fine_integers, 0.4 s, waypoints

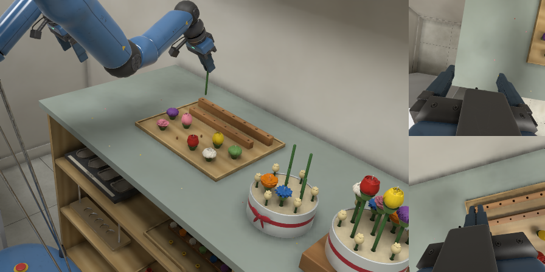R 727 -59 170, 50 -5 -86, -9 -100 0, 6. L 400 239 193, 41 3 -91, -2 -100 -4, 94. Base. Camera -297 -1005 739, 63 58 -52, 71 -70 8
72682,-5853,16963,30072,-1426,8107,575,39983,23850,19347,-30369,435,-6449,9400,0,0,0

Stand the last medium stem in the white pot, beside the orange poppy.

66238,-18639,19590,30062,-1439,8079,0,39974,23803,19366,-30362,434,-6452,9400,-16,-18,-1
